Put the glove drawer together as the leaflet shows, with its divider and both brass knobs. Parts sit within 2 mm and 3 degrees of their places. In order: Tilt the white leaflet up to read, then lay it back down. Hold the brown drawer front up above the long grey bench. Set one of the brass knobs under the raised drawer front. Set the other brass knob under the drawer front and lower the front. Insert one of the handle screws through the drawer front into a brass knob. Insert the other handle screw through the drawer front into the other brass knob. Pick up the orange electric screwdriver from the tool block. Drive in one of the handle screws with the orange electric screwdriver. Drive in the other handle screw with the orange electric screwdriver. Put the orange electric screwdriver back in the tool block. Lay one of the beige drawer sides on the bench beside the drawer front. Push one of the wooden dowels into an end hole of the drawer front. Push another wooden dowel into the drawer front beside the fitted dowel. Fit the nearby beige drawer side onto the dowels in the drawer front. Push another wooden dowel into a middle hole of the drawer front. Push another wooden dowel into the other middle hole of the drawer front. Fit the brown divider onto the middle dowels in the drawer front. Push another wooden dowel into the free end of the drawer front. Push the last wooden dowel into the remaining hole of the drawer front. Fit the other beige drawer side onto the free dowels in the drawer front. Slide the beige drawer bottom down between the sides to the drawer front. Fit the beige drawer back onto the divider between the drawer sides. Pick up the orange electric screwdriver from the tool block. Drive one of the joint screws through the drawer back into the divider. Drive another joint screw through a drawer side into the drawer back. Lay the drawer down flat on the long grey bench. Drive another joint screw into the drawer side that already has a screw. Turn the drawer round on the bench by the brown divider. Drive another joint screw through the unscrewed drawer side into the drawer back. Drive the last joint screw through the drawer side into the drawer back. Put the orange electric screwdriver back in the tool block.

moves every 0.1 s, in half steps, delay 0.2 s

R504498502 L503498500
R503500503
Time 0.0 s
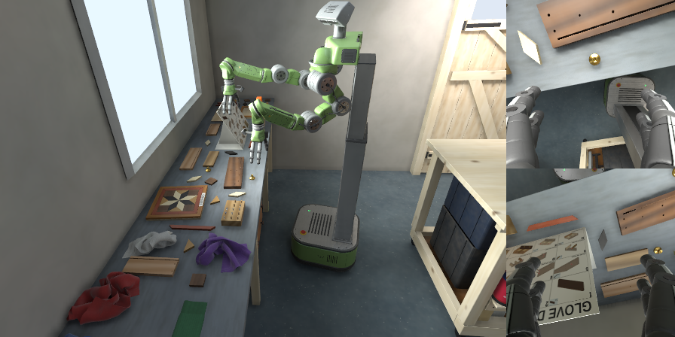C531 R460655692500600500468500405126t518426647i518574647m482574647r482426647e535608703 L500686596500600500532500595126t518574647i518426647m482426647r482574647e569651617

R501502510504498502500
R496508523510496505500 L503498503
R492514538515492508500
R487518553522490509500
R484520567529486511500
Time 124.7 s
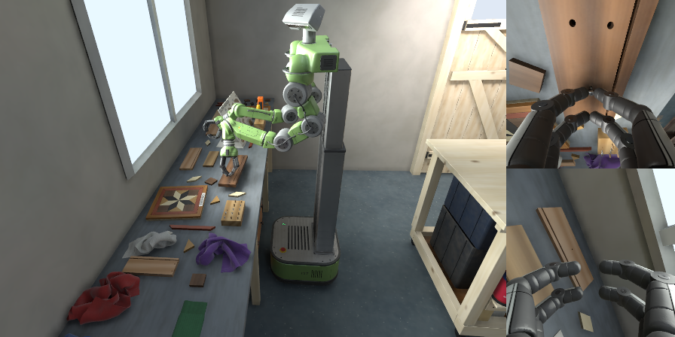C531 R420687672416554494448424540020t518482630i518518630m482518631r482482631e548664681 L458711593495593464599499484006t518512647i518489647m482492646r482507647e533663588

Lt500505500i500495500m500494500r500508500
Lt500503500m500494500
Lr500506500
hold
hold
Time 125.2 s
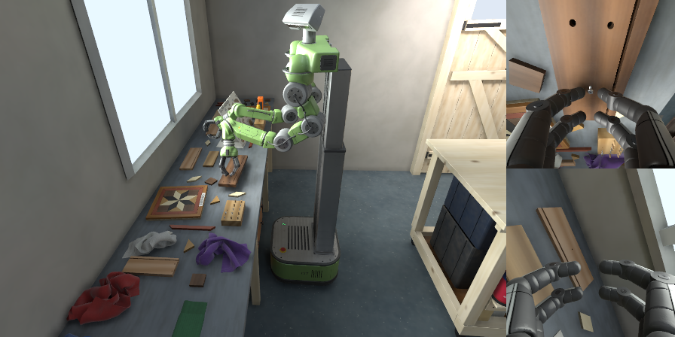C531 R420687672416554494448424540020t518482630i518518630m482518631r482482631e548664681 L458711593495593464599499484016t518516647i518484647m482486646r482514646e533663588

hold
L503488500
L503470500i500500499
L501458501
L501458501
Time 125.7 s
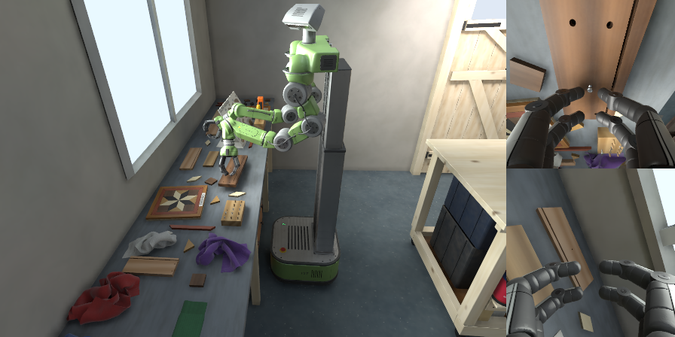C531 R420687672416554494448424540020t518482630i518518630m482518631r482482631e548664681 L458710593495593464599499484016t518516647i518484647m482484646r482516646e533662588

L501470499
L501486499
L501496499
hold
hold
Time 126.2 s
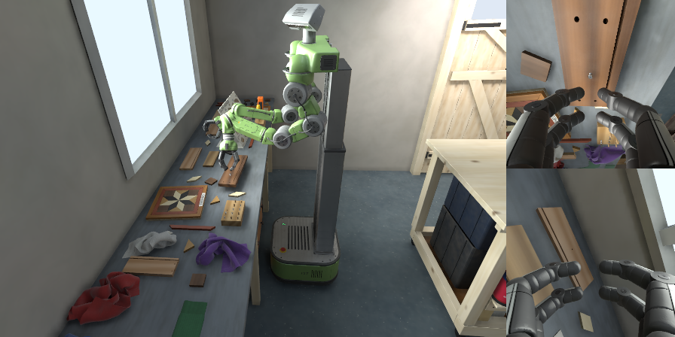C531 R420687672416554494448424540020t518482630i518518630m482518631r482482631e548664681 L458702593495593464599499484016t518516647i518484646m482484646r482516646e532659588

Rt500498503i500502503m500503502r500498503
Rt500487511i500514511m500514510r500486511
Rt500468517i500534517m500534517r500466517
Rt500456513i500543513m500543513r500457513
Rt500462505i500537505m500537505r500463505
Rt500476499i500525499m500525499r500475499
Rm500513498r500487498
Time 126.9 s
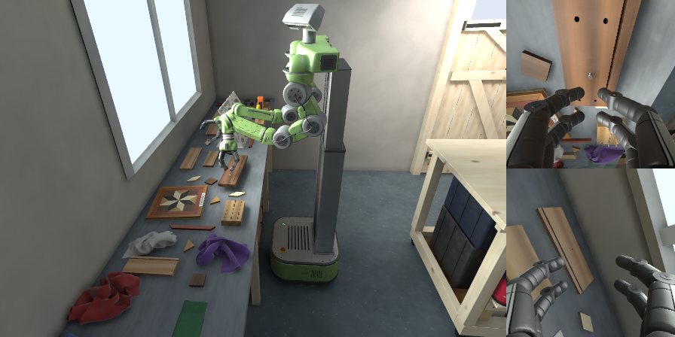C531 R420687672416554494448424540082t518450648i518549648m482549648r482451648e548664681 L458702593495593464599499484016t518516647i518484646m482484646r482516646e532659589

hold
hold
R500474500500500489500 L497488470500490497500
R499444499501500475500 L489478439497480494500
R496414498501500463500 L483472406496468493500
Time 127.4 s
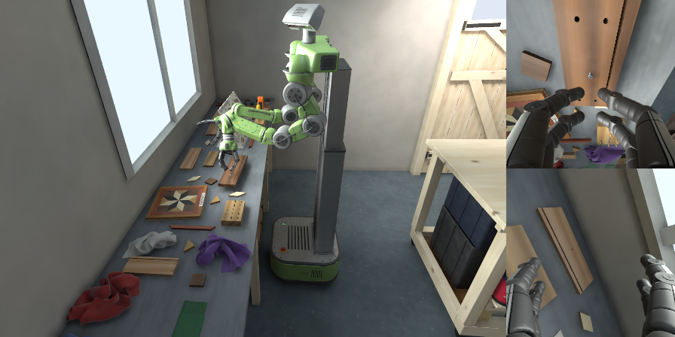C531 R420687672416554494448424540126t518426647i518574647m482573647r482426647e548664681 L458702593495593464599499484016t518516647i518484646m482484646r482516646e532659589

R499404499503500456500 L480476385495462491500
R500398500504500455500e394424492 L480482371493456490500
R500406500504500458500 L484490367493454490500
R500424500503500465500e411438493 L493500364495456494500e452478463
R504444502501500475500e432456495 L504510364496458501500e466492458
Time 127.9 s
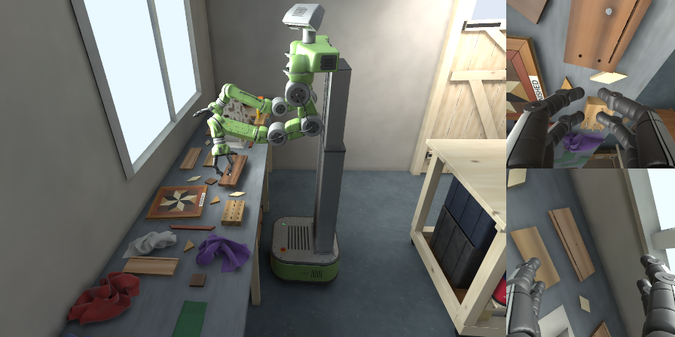C531 R420667672437577496428443539126t518426647i518574647m482574647r482426647e530649679 L454697568513592462599491513016t518516647i518484646m482484646r482516646e522652585

R504468502502500487500e462474497 L517518366497460508500
L527526371495464513500
L531534381497468514500
R504496502500500500500 L530538395497472514500
L524536417497478511500
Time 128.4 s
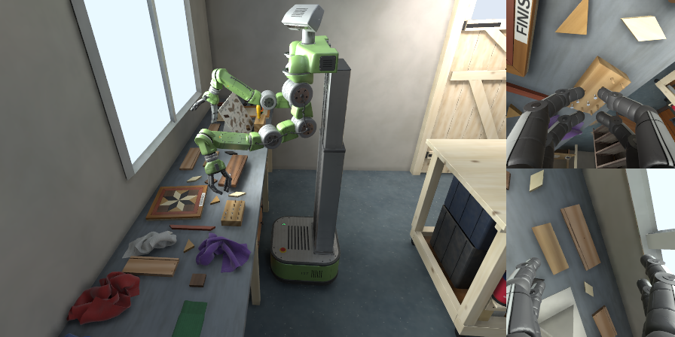C531 R420656672452588497418457538126t518426647i518574647m482574647r482426647e517639679 L456701534525591468587493549016t518516647i518484646m482484646r482516646e514652574

R500500503 L516528441497486508500
L508514471497492506500
L505504490
hold
hold
